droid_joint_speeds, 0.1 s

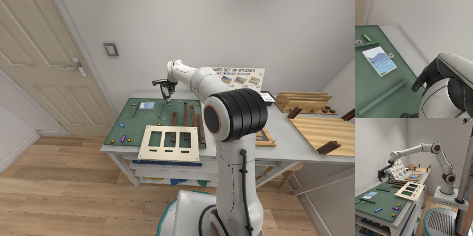R joints -26 24 81 -7 46 -19, 684 345 104, -3 0 -100, 86 51 -3, 34, tips 21 28 177, 21 105 178, 9 61 106, -14 58 94, -30 56 84. Torso joints 340. Base. Camera 22 169 609, 70 10 -71, 15 -99 0

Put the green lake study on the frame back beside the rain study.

[-0.45, 0.53, -0.79, -1.04, 0.37, 1.41, 0.75, 0.000, 0.000, 0.000, 0.000, 0.000, 0.000, 0.000, 0.000, 0.000, 0.000, 0.000, 0.000, 0.000, 0.000, 0.000, 0.000, 0.000, 0.000, 0.00]
